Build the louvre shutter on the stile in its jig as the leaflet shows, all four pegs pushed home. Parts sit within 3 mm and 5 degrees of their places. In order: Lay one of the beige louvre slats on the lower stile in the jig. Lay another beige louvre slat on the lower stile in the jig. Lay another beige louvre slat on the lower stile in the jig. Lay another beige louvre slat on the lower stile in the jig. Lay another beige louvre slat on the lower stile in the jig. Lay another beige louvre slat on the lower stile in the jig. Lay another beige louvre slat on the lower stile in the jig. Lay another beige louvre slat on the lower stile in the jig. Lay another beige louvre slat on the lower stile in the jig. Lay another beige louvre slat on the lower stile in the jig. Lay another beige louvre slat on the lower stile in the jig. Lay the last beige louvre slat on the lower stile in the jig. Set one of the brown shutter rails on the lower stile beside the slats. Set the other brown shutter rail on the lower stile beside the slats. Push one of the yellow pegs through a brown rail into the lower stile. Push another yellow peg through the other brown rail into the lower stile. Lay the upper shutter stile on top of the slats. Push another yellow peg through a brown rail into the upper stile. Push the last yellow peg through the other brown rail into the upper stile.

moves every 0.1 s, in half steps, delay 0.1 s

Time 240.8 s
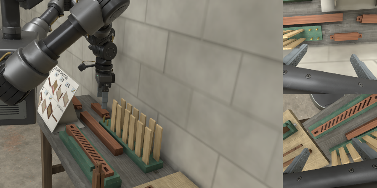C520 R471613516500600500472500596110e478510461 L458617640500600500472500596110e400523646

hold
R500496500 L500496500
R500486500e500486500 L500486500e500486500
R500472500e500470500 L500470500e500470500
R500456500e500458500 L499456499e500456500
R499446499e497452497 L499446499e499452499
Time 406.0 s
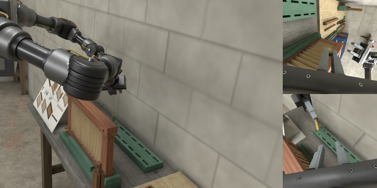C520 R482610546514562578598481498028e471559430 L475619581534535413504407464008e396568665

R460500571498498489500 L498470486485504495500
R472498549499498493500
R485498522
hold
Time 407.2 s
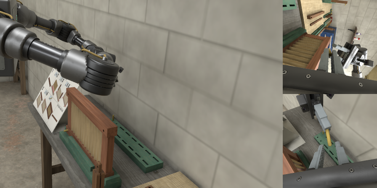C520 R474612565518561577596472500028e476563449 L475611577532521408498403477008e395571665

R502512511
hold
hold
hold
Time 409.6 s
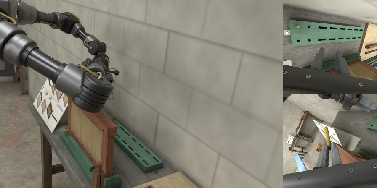C520 R436608571469540587576565497008e470580449 L473650611534587465537453420028e403558663

R405512496521530554500 L516598567560478520500
R410528483517538550500 L514584556550482516500
R417546471510542546500 L510562537534488510500
R436564458502544540500e349600442 L505534520518494505500
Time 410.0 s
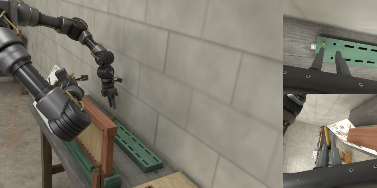C520 R418610570477517596546589496008e453603443 L476668625524597505552491415028e417563646

R458580452495544532500 L501516507
R482582454489538524500 L501504501503498500500
R500572465488528517500
R509552483491518511500 L501502499
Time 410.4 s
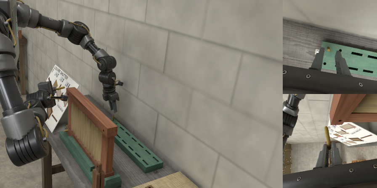C520 R408624561501516599521596484008e425619432 L477672627522597514554499416028e419567641

R510528505496510507500
R505510514497504503500
R502502511
hold
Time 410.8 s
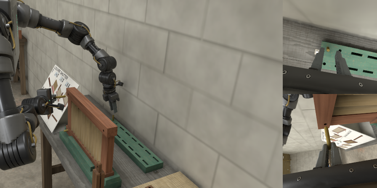C520 R410631560509520598514597478008e419621431 L477673627522597514555500416028e420567641

hold
hold
hold
R500502511
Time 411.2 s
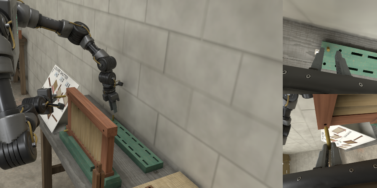C520 R410631561509521597514597478008e419622431 L477673627522597514555500416028e420567641

R502502523
R505502528
R505504526
R504504519
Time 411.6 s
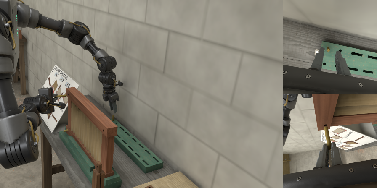C520 R410632564509521597514597478008e420623435 L477673627522597514555500416028e420567641

R502502511
R500500508
R500500511
R500500511
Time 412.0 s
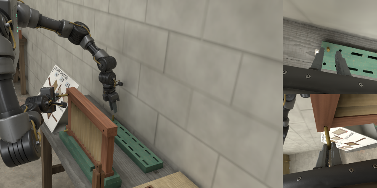C520 R411632567509521597514597478008e420624438 L477673627522597514555500416028e420567641

R503500509
R507500507
R511498506
R515498508
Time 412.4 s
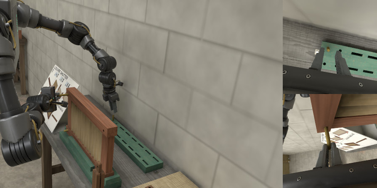C520 R412632569509521597515596478008e421624440 L477673627522597514555500416028e420567641

R514498509
R511498506
R504500502500500500500
hold
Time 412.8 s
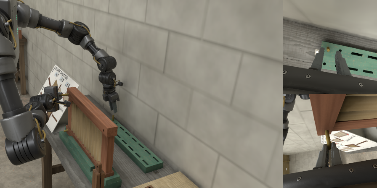C520 R414632571508521597514596478008e423624441 L477673627522597514555500416028e420567641

hold
hold
hold
hold
R501498499
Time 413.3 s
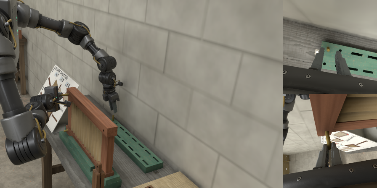C520 R414632571508521597514596478008e423624441 L477673627522597514555500416028e420567641

hold
hold
hold
R510498505
R517500509
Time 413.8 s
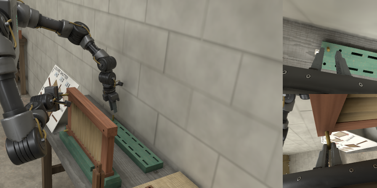C520 R414632571508521597514596478008e423623441 L477673627522597514555500416028e420567641

R524500513e524494513
R526500516
R525500515499500501500
R519498512498502504500
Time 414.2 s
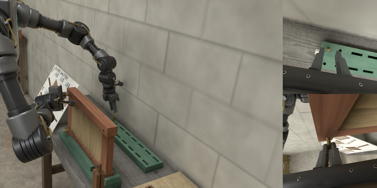C520 R419632574508521597514597478008e427622443 L477673627522597514555500416028e420567641

R514498506498500504500
R511498506497500503500
R510498505
hold
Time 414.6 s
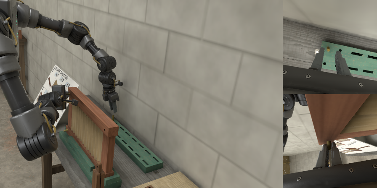C520 R421632575507523597512596476008e431621445 L477673627522597514555500416028e420567641

hold
hold
R501500499 L500510500
R500500497501502499500 L501520501
R496502496503502497500 L500536503e505520482
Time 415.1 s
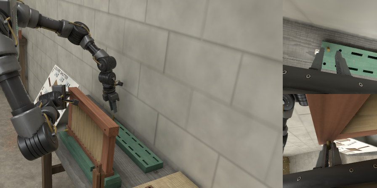C520 R421632575507523597512596476008e431621445 L477673627522597514555499416028e420567640

R493502493503500497500 L500544503501500501500
R490502493502500496500 L499540501
R495502494502500496516 L500530500500500500472
L501514501
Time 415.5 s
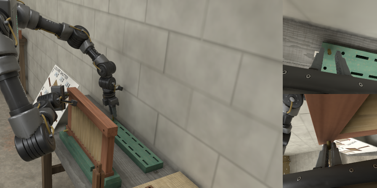C520 R420632574508521597514597478008e429622444 L477681628521597514555500416028e420572636

hold
hold
L500500500
hold
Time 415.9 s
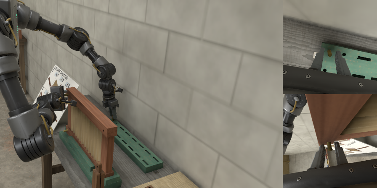C520 R420632574508521597515596478024e428622444 L477683628522597514555500416026e420574636

hold
hold
R496500498 L500498500
R485500490 L500486500
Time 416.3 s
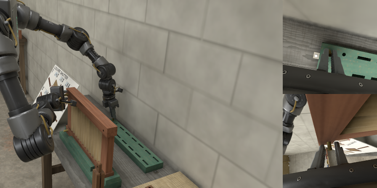C520 R420632574508521597515596478024e428622444 L477683628522597514555500416008e420574635

R471498481 L500472500
R461492468500496500500 L500458500
R464484459500492497504 L499450496499502501500
R490468454499486493500 L493446481489504500500
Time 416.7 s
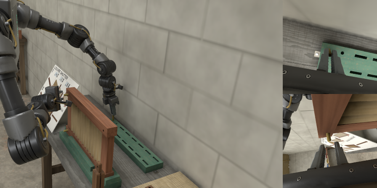C520 R414631569507521598515596478024e425623441 L477677628522597514555500416008e420570638

R521450455499480487500 L487446463476504498500
R554434458498472483500 L481442439459508497500
R573430461498466480500 L478434422445510497500
R587430465496462479500 L477430414438512495500
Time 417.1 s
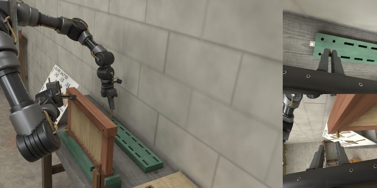C520 R419621560494522597527594480028e436613432 L474666619523597495551483416008e416563647

R590436467496460479500e610364479 L479428413435514495500
R596442470498460477500e590372487 L480428414434514494500
R603448475498460477500 L480428417434514494500
R610456479499460479500 L483426420434514494500
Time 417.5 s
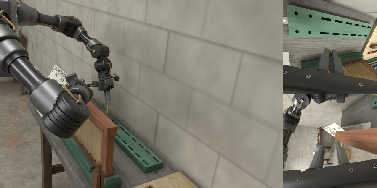C520 R437609554473526593545588489028e458587427 L470652602524585453543447427008e406562659

R611470486498462480500 L485424420434514494500e467528517
R605494498498468483500 L488422420434514494500e474534508
R595520507499474484500 L490418419434512494500e479542501
R569552518500480489500 L490416419437512494500
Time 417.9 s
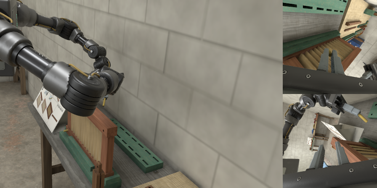C520 R457605552455531584558582500028e468572431 L467636587521556420535419452008e399567663

R545572524500486492500 L490416425441512495500
R522568523 L491432440455510496500
R509550516499498499500 L493454460470506498500
R504526507 L496476479
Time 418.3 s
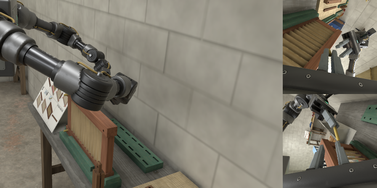C520 R466618556450533580561579506028e472573444 L466622574516525404530406481008e397575662

R500510503 L497492491
hold
hold
hold
R491504511
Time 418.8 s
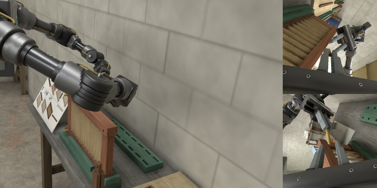C520 R466620557450533580561579505028e472574446 L465620572515521404529406484008e396577661

R484508524
R478512532
R482512531
R488508519
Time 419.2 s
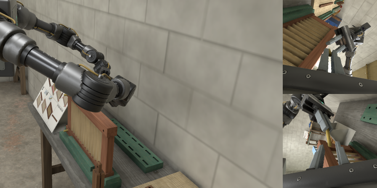C520 R464621560450533580561579505028e472576448 L465620572516521404529406484008e396577661

hold
hold
R499498499500500500472
hold
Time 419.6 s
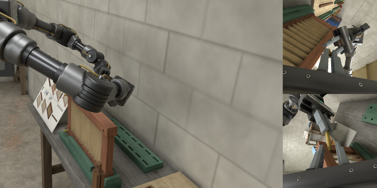C520 R462622563450533580561579505028e472577450 L465620572516521404529406484008e396577661

hold
hold
R500500500
hold
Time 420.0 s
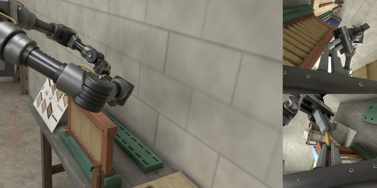C520 R462622563450534580561579505008e472577450 L465620572516521404529406484008e396577661

L500500500500500500520
hold
hold
hold
R500500497
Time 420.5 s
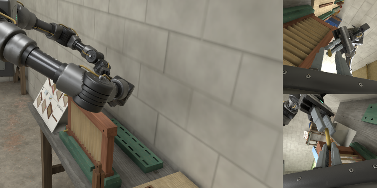C520 R462622563450533580561579505008e472577450 L465620572516521404529406484028e396577661

R499500487 L500498511
R499498473 L501496524
R506484459500506500500 L499490540
R514466448497512500500 L490482548
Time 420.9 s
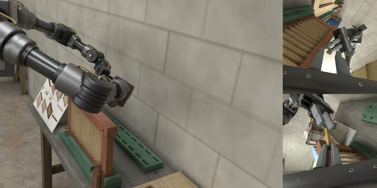C520 R462622560450533580561579505008e471577448 L465620575516521404529406484028e396576662

R521448428496518498500 L473464550
R523442410494524500500 L455450548
R519448397493528498500 L441442545
R513460389493532498500 L436446540
